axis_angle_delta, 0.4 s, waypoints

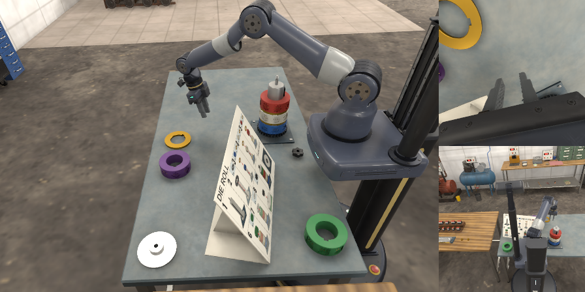R 546 -259 115, -25 10 -96, -37 -93 0, 30. Base. Camera 495 778 815, 0 -76 -65, -100 3 -4

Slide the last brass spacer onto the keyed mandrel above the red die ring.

position: 10.1 3.7 -4.0; rotation: -0.08 -0.50 0.86 23.9
base: 0.0 0.0 0.0
